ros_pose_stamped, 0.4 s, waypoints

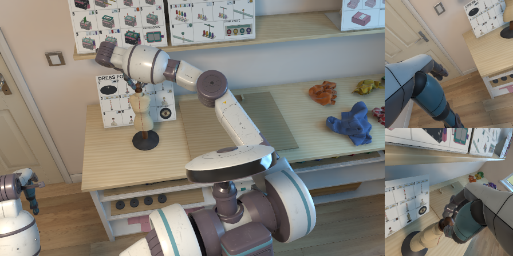R 871 87 1201, 1 0 -100, 24 -97 0, 16, tips 17 41 152, 36 77 155, 9 79 154. L 503 596 1106, 0 0 -100, -100 0 0, 119, tips 22 14 152, 30 -130 154, 6 -130 154. Base. Camera -305 301 2150, 63 -27 -73, -38 -92 1
right_pose: {position: {x: 0.8706, y: 0.0865, z: 1.2009}, orientation: {x: 0.992, y: 0.123, z: 0.003, w: 0.002}}
right_gripper: {position: 0.0164}
right_thumb: {thumb_x: 0.0172, thumb_y: 0.0412, thumb_z: 0.1520}
right_index: {index_x: 0.0359, index_y: 0.0765, index_z: 0.1546}
right_middle: {middle_x: 0.0085, middle_y: 0.0793, middle_z: 0.1543}
left_pose: {position: {x: 0.5030, y: 0.5963, z: 1.1061}, orientation: {x: 0.707, y: -0.708, z: 0.001, w: 0.000}}
left_gripper: {position: 0.1190}
left_thumb: {thumb_x: 0.0215, thumb_y: 0.0137, thumb_z: 0.1519}
left_index: {index_x: 0.0299, index_y: -0.1297, index_z: 0.1536}
left_middle: {middle_x: 0.0058, middle_y: -0.1302, middle_z: 0.1545}
base: {forward: 0.0000, left: 0.0000, turn_left: 0.000}

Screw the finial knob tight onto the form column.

right_pose: {position: {x: 0.8704, y: 0.0873, z: 1.2013}, orientation: {x: 0.968, y: 0.251, z: 0.003, w: 0.002}}
right_gripper: {position: 0.0211}
right_thumb: {thumb_x: 0.0173, thumb_y: 0.0381, thumb_z: 0.1521}
right_index: {index_x: 0.0357, index_y: 0.0794, index_z: 0.1548}
right_middle: {middle_x: 0.0088, middle_y: 0.0821, middle_z: 0.1544}
left_pose: {position: {x: 0.5029, y: 0.5968, z: 1.1058}, orientation: {x: 0.707, y: -0.708, z: 0.001, w: 0.000}}
base: {forward: 0.0000, left: 0.0001, turn_left: 0.000}
